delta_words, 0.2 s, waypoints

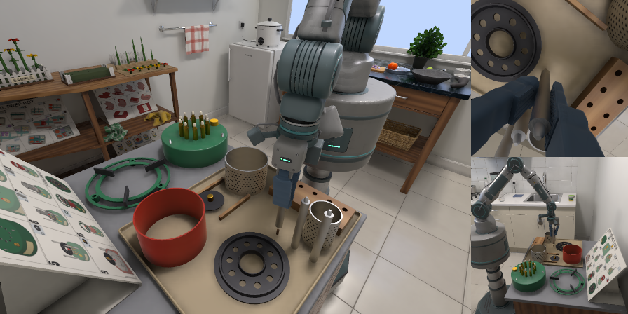R 108 334 356, 0 100 0, 44 0 90, 15. Base. Camera 454, 1 56 83, 100 -2 0

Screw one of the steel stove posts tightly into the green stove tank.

R left 10 up 50 away 20 tipaway 0 close 6 B500500500
